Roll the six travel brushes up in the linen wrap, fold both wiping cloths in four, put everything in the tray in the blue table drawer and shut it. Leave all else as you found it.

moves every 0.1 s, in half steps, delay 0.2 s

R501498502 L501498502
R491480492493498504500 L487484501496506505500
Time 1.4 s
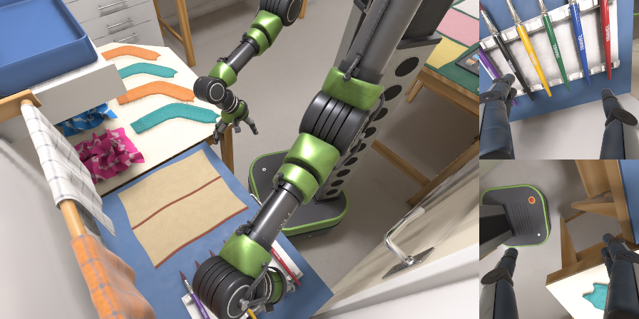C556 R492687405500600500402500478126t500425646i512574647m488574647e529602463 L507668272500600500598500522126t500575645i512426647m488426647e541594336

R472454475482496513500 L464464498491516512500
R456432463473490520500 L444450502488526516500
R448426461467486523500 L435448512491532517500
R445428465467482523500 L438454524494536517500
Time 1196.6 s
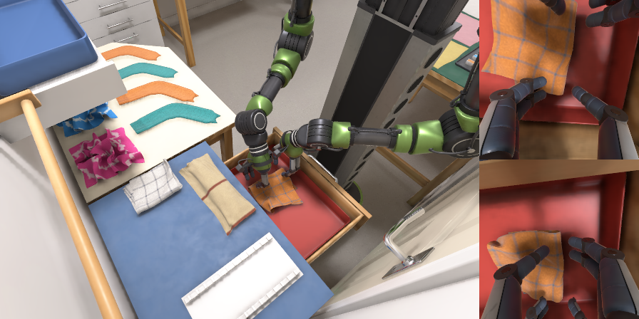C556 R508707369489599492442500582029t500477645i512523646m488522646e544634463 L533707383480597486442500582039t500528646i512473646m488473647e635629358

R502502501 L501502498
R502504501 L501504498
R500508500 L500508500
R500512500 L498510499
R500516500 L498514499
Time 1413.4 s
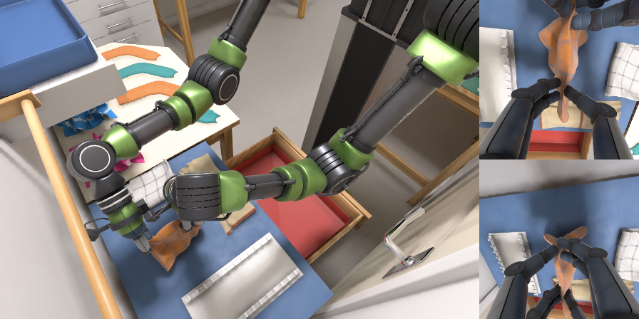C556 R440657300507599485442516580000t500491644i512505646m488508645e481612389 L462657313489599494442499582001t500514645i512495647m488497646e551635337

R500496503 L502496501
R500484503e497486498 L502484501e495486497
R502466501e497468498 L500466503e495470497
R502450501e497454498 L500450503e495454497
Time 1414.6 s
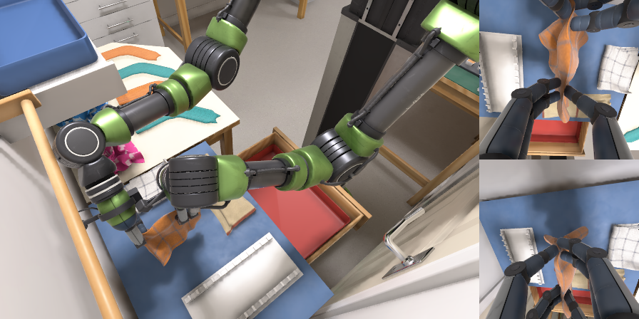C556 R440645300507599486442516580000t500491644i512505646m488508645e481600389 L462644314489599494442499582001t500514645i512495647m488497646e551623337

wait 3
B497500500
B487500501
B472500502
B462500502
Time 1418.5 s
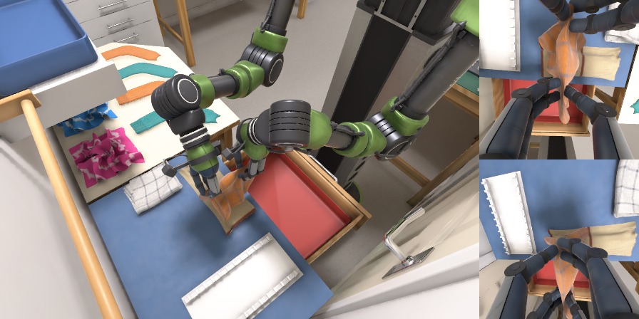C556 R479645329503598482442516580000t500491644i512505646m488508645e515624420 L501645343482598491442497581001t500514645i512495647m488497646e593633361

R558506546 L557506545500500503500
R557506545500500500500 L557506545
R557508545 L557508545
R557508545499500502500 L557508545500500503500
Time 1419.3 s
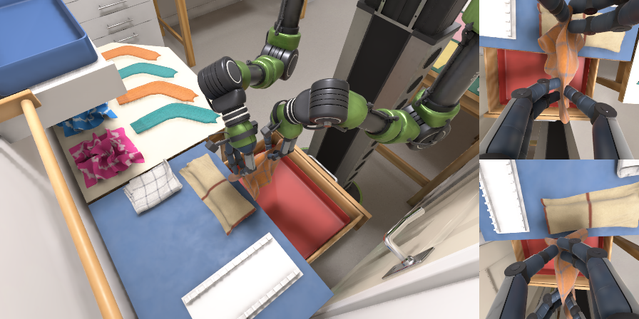C556 R498647345501598481442516580000t500491644i512505646m488508645e528631436 L520647358479597491442495581001t500514645i512495647m488497646e616633368

R550526540 L550526540500500503500
R542540534499502502500 L542540534
R532552527 L533552526
R522560521499500502500 L523560519499500502500
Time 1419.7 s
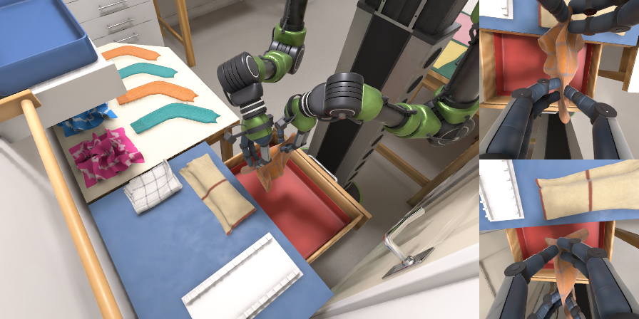C556 R507650352501598481442516580000t500491644i512505646m488508645e535634446 L529650366479597491442495581001t500514645i512495647m488497646e629631369

R517566514 L518566515
R512568511499500502500 L512568511499500502500
R509570509 L509570509
R505570506 L508570506499500502500
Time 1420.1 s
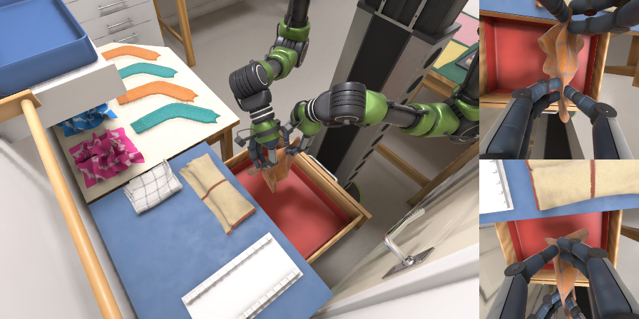C556 R512661356500598481442516580000t500491644i512505646m488508645e540634454 L534661370478597490442495581001t500514645i512495647m488497646e640627368

R504568505499500502500 L505568503498500503500
R503566502498500503500 L503566502
R502560501 L503560502
R502550501 L502548501500500503500
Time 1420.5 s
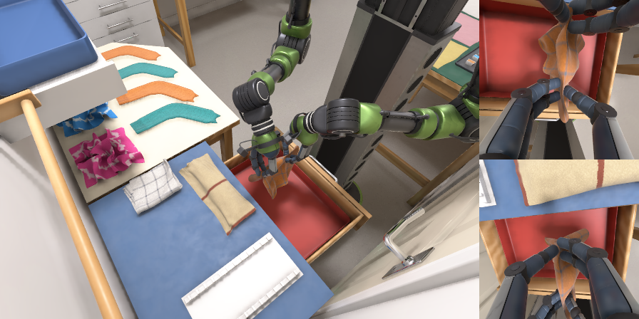C556 R513673357499598480443515580000t500491644i512505646m488508645e542634459 L535673371477597490442495581001t500514645i512495647m488497646e644625367

R500534503 L502534501
R500518503 L502520501
L500508503
R502502501
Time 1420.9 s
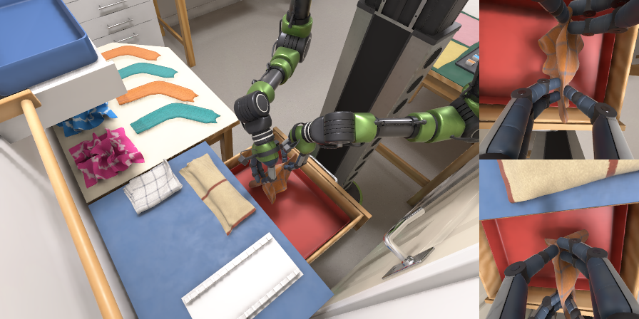C556 R513683357498598480442515580000t500491644i512505646m488508645e542634460 L535683371476596489442494581001t500514645i512495647m488497646e645625367

hold
hold
hold
hold
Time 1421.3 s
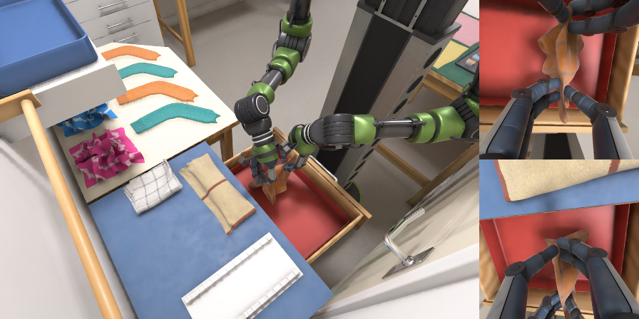C556 R513684357498598480442515580000t500491644i512505646m488508645e542634460 L535684371476596490442494581001t500514645i512495647m488497646e645625367

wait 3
R500498500500500503500 L502500501502500501500
R501500498502500504500 L501500498502500504500
R504500498508500506500 L504502498505500506500
R504502498511500508500 L504502498511500508500
R502502497513500509500 L505502496513500509500
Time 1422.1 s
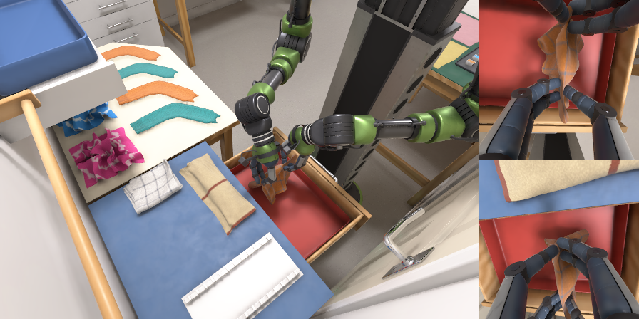C556 R513684357497598480442514580000t500491644i512505646m488508645e542634460 L535684371475596490442493581001t500514645i512495647m488497646e645625368

R503502495515500510500 L503502495515500510500
R503500495515500510500 L505502496514500512500
R503500495515500510500 L503502495515500513500
R504502498515500510500 L505504496514500512500
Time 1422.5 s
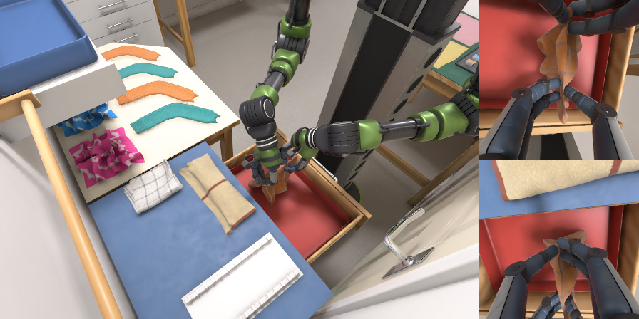C556 R514685356490599489442503581000t500491644i512505646m488508645e540634456 L536685370469595498443483580001t500514645i512495647m488497646e647623374

R505502496515500510500 L503504495515500510500
R505502496516500512500 L504504498515500510500
R503502495516500512500 L502502497516500512500
R503502495515500510500 L504502498514500512500
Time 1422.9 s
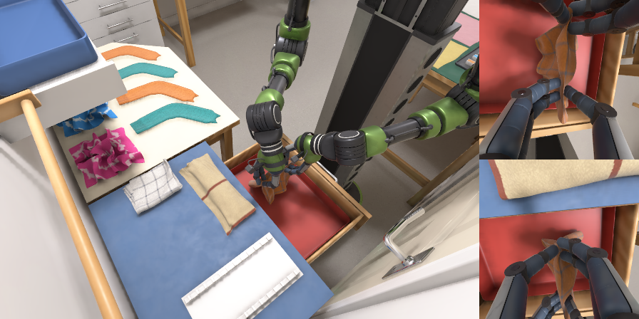C556 R514685356485599497442493581000t500491644i512505646m488508645e539634454 L536685370463593506444473578001t500514645i512495647m488497646e647623379

R502502497513502509500 L503502495512500511500
R502500497510500507500 L502502497511500508500
R501500498508500506500 L501500498508500506500
hold
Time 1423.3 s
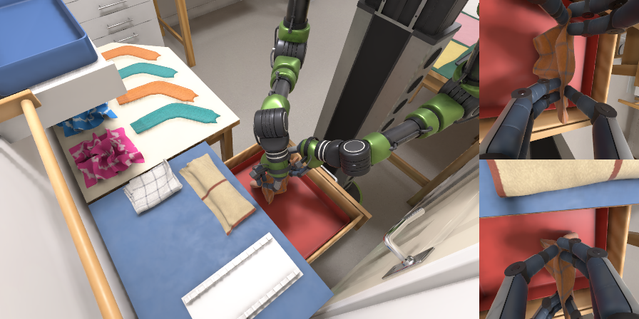C556 R515686355478597507443482580000t500491644i512505646m488508645e538634449 L536686369456589514447462576001t500514645i512495647m488497646e645622386

hold
hold
hold
hold
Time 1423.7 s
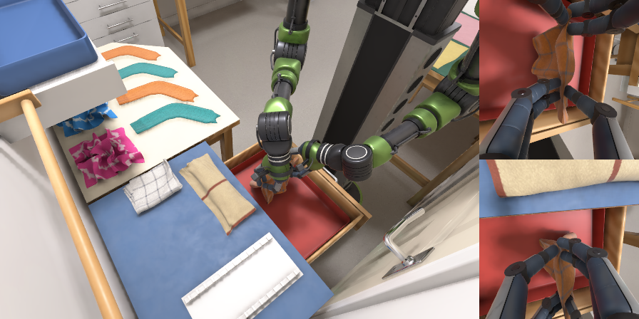C556 R515686355476596510443477579000t500491644i512505646m488508645e538634447 L536686369454587517448458574001t500514645i512495647m488497646e644622388

hold
L500500500
hold
hold
L500500503
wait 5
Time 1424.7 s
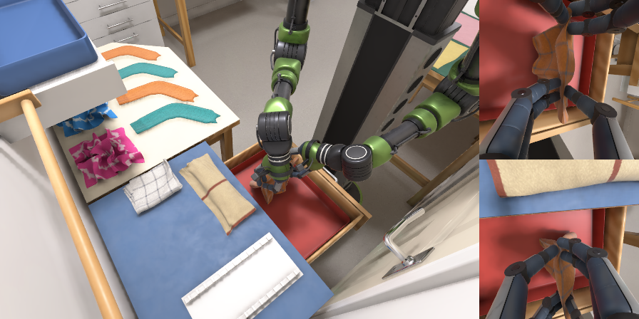C556 R515686355476596510443477579000t500491644i512505646m488508645e538634447 L536686369454587517448458574001t500514645i512495647m488497646e644622388

R499500504 L499500504 B500502500
R495500511 L496500509 B500505500
R491498516 L490500515 B500508500
R489498519 L487498518 B500510500
R485500521 L484498523 B500512500
R482500526 L483498527 B500514501
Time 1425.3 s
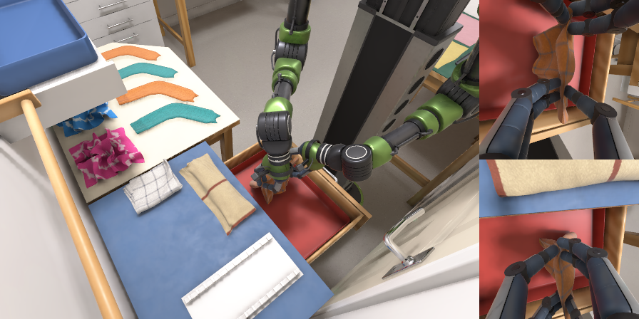C556 R515686355476597510443478579000t500491644i512505646m488508645e540634446 L536686369454587517448458574001t500514645i512495647m488497646e647623382

R482500529 L482500529 B500514501
R481500531 L482500529 B500514500
R482500529 L483498527 B500513500
R484498526 L484498526 B500512500
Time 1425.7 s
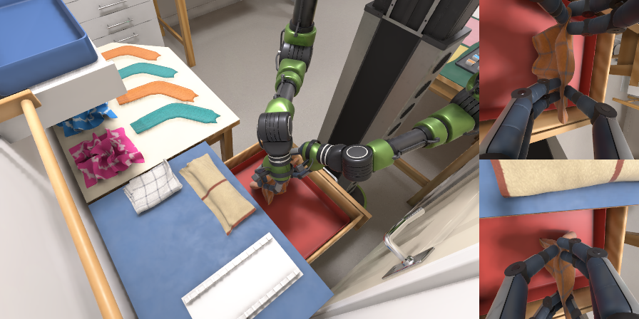C556 R515686354476597510443478579000t500491644i512505646m488508645e544634445 L537686369454587517447458574001t500514645i512495647m488497646e651623371

R485498521 L487498522 B500510500
R490500517 L488500516 B500507500
R492500511 L495500511 B500504500
L497500508
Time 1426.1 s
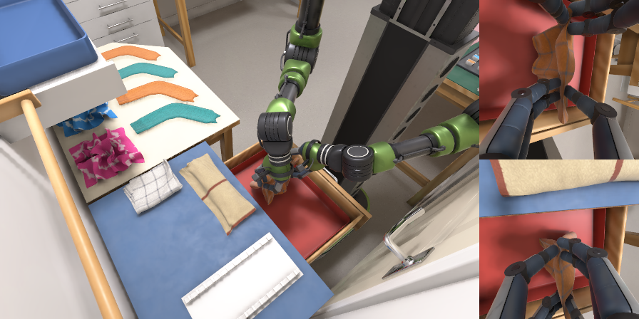C556 R515686355476597510443478579000t500491644i512505646m488508645e548634444 L537686369454587517447458574001t500514645i512495647m488497646e654624362

hold
hold
hold
hold
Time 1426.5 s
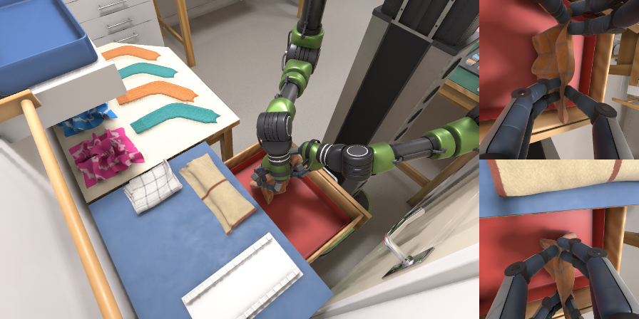C556 R515686355476597510443478579000t500491644i512505646m488508645e548634444 L536686369454587517447458574001t500514645i512495647m488497646e654624361

hold
hold
R502502501 L502502501502500501500
R501504498502500501500 L504504498503500502500
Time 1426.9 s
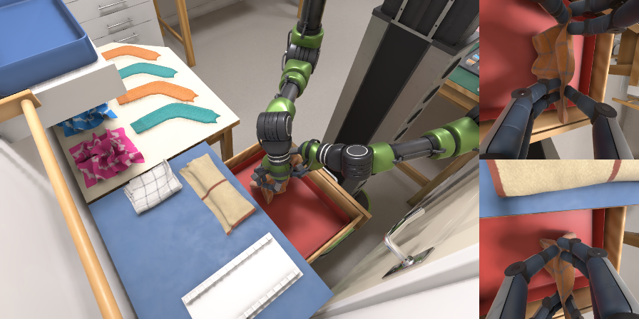C556 R515686355476597510443478579000t500491644i512505646m488508645e548634444 L536686369454587517447458574001t500514645i512495647m488497646e654624361

R503510495504500505500 L505510493506502502500
R506512492505500506500 L506512492509502501500
R508516489505500506500 L507514490510502503500
R509516487505500506500 L510514490510502503500
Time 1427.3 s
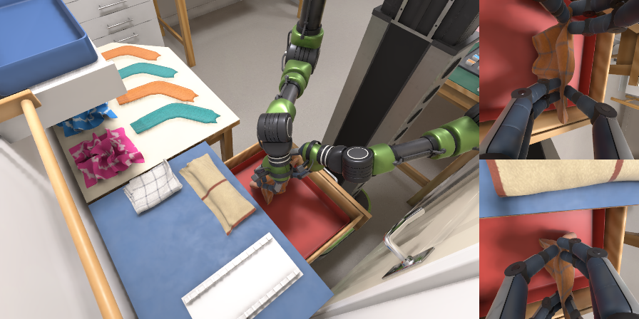C556 R515687355475596511443476579000t500491644i512505646m488508645e548634443 L537687369453587519448456573001t500514645i512495647m488497646e653624363

R510514485 L510512485508500503500
R510510485502500504500 L512508484
R512506484 L512506484502500501500
R513504482 L513504485
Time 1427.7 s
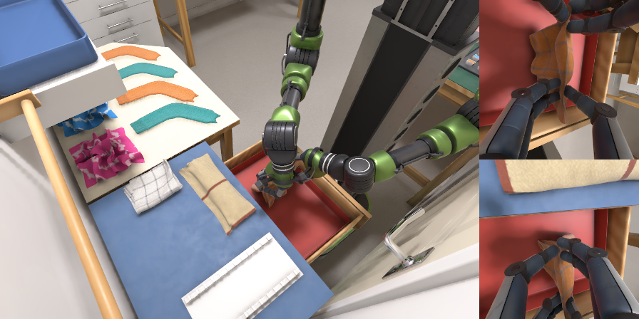C556 R516690352471595514444471578000t500491644i512505647m488508645e547634440 L538690366452584525449451571001t500514645i512495647m488497646e651625369

R513502482 L514504483
R514504483 L514504483
R514504483498500499500 L514506483
R514506483 L514506483498500499500
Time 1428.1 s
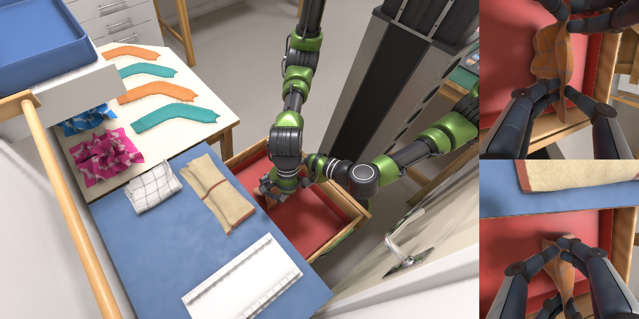C556 R518691349470594515445470578000t500491644i512505647m488508645e546634438 L540691363452584525450450571001t500514645i512495647m488497646e650624372

R513506482496500499500 L514506483497500498500
R512506484496498499500 L513506485
R512506484494498498500 L512508484494500498500
R513508485494500498500 L513508485494498498500
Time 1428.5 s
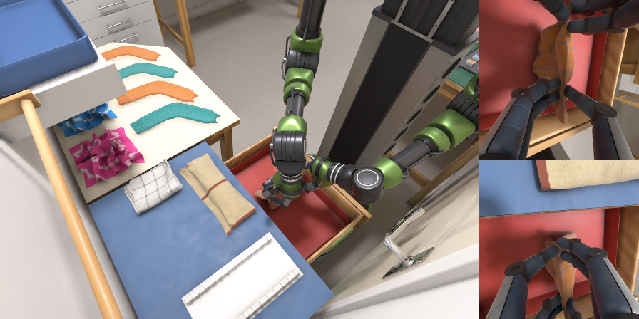C556 R521692346471595514445471578000t500491644i512505647m488508645e546634436 L543692360452584525450451571001t500514645i512495647m488497646e648624375

R513510485494500498500 L513508485494498498500
R512510486494500498500 L513508485494498498500
R510510485492500497500 L512510486494500498500
R510510485492500497500 L512510486494500498500
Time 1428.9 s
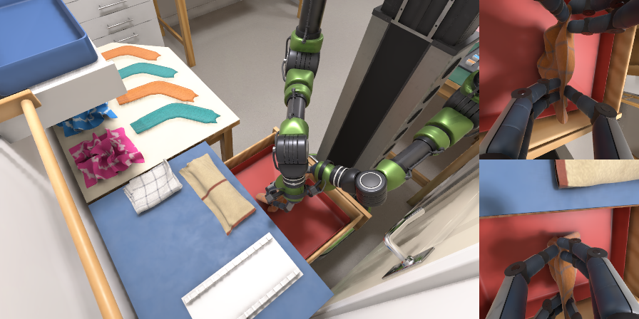C556 R523694342472595510444475579000t500491644i512505647m488508645e546634435 L545694357453586521448454572001t500514645i512495647m488497646e647624378

R510510485493500500500 L510508485494500498500
R512508486493498500500 L510508485494498498500
R510506490 L510506490494500498500
R507504493 L507504493
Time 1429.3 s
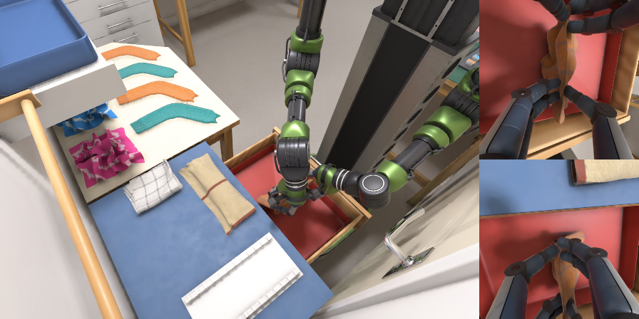C556 R525695340473596507444479580000t500491644i512505647m488508645e546634435 L547695354454587518448457574001t500514645i512495647m488497646e646624380

R502502497498500499500 L504500498498500499500
L501500498
hold
hold
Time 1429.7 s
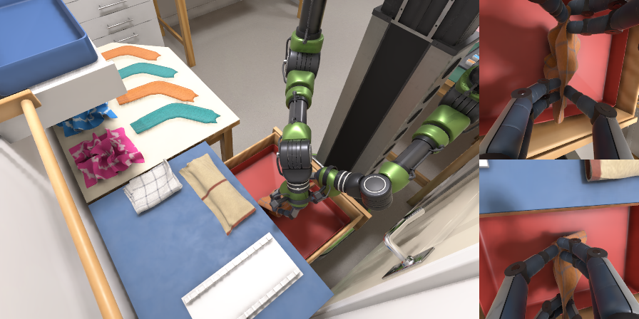C556 R526696338473596504443480580000t500491644i512505647m488508645e546634434 L548696352455588516447459575001t500514645i512495647m488497646e645624381

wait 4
R501500498 L503498500
R503500495498500499500 L504498498498500499500
R506498492 L507498493497500498500
R508498489497500498500 L510498490495500497500
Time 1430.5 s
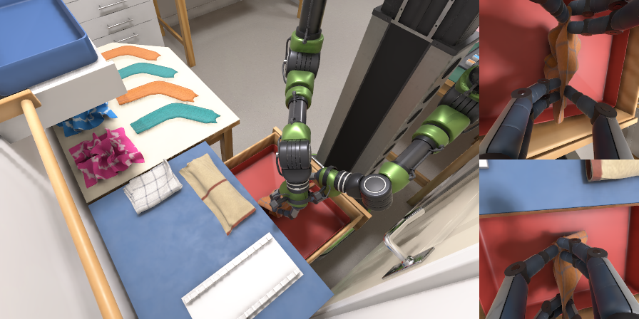C556 R526696338474596504443481580000t500491644i512505647m488508645e546634434 L549696352455588516447459574001t500514645i512495647m488497646e645624381

R510496485495500497500 L512496486495500497500
R512496484494500498500 L512496486495500497500
R512496484494500498500 L513496485493500495500
R512498484494500498500 L513498485492500497500
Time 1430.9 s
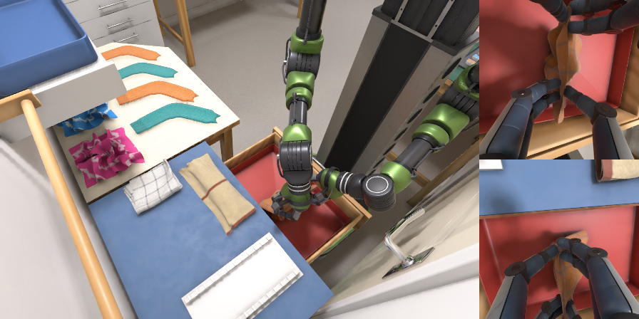C556 R528696335475597502443483580000t500491644i512505647m488508645e546634433 L550696350457589514446462575001t500514645i512495647m488497646e645624382

R512498484493500495500 L513498485492500497500
R512498484492500494500 L513498485492500494500
R512498484492500494500 L512498484492500494500
R512500486491500496500 L513498485489500495500
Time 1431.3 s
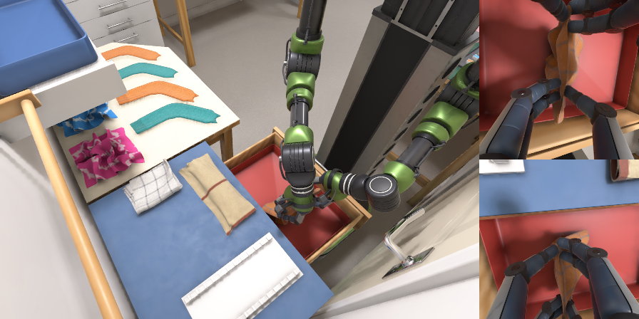C556 R530696332477597499442487581000t500491644i512505647m488508645e546633432 L552696347459591510445467577001t500514645i512495647m488497646e644623384

R512500486489500495500 L512498486489500495500
R512500486489500495500 L512498486489500495500
R510500485489500495500 L512500486489500495500
R509500487491500496500 L512500486489500495500
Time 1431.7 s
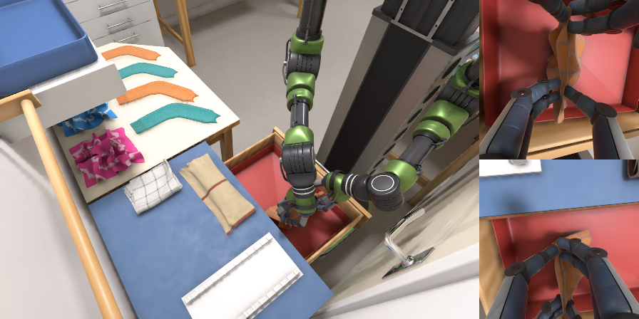C556 R532696329481598493442494581000t500491644i512505646m488508645e546633432 L555696343462592504444474579001t500514645i512495647m488497646e644623386

R508500489491500496500 L510500490
R506500492 L506498495495500497500
L504498498
R501498498498500499500
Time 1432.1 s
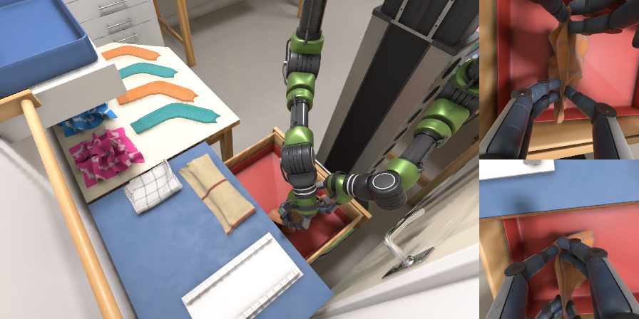C556 R534696326483598488442500582000t500491644i512505646m488508645e546633433 L557696341465594499444479580001t500514645i512495647m488497646e644623386

hold
hold
hold
R502492501496500499500 L500492500497500498500
R503484500492500497500 L501484498495500497500
